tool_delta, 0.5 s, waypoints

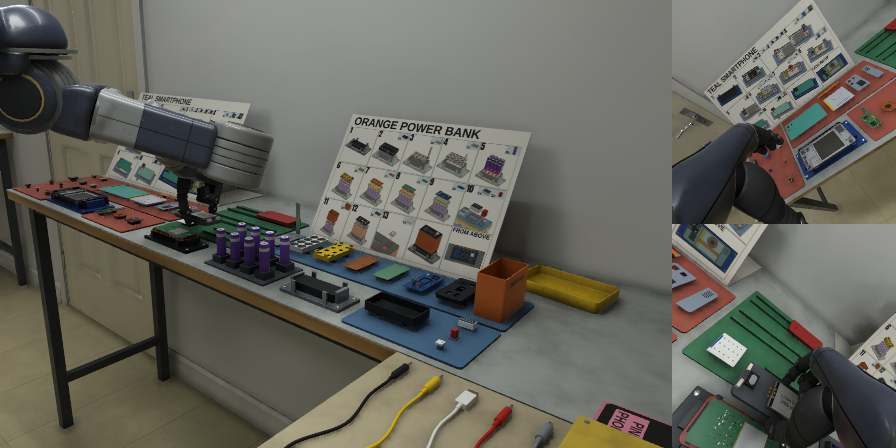R -285 329 1131, 0 100 0, 64 0 77, 27, tips 15 18 124, 15 75 126, 6 45 62, -10 43 56, -22 41 51. L -773 149 1336, 0 100 0, -64 0 -77, 96, tips 15 12 123, 21 -106 124, 4 -106 125, -13 -107 122, -28 -104 102. Base. Camera 385, 1 29 96, 100 -3 0

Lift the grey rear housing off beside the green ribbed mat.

R467606505499500500485t501517497i502482497m500499501r500500500l500500500 L500500500500500500500 B500500500
